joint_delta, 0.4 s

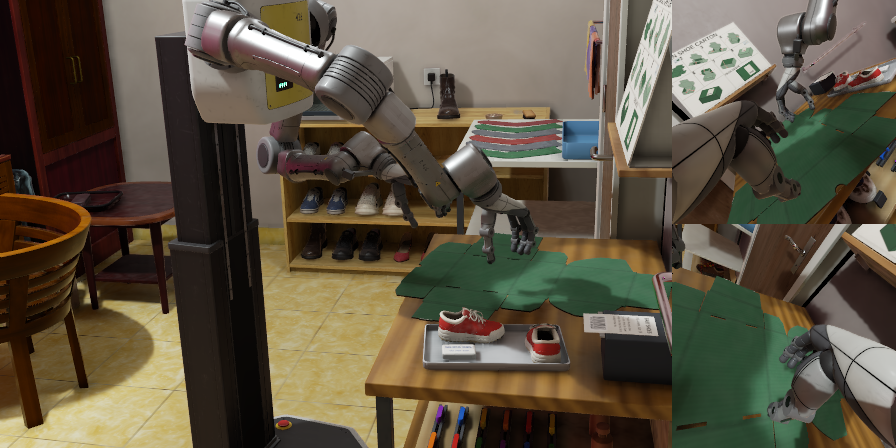R joints 74 39 -113 95 25 -16 64, 609 -20 81, 1 2 -100, 51 86 2, 64, tips 12 11 134, 25 91 136, 7 91 135, -11 92 131. L joints -25 11 -42 126 -35 -40 31, 404 82 110, 45 -12 -89, -86 21 -46, 69, tips 12 -9 134, 25 -94 136, 6 -93 135, -11 -94 131. Torso joints 901. Base. Camera 1005 -1644 673, -41 86 -30, 91 42 -5

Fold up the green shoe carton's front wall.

R486493504486493502497501t500500500i500501500m500500500r500500500 L564472406360283547716501t500500500i500500500m500500500r500500500 T499 B500500500
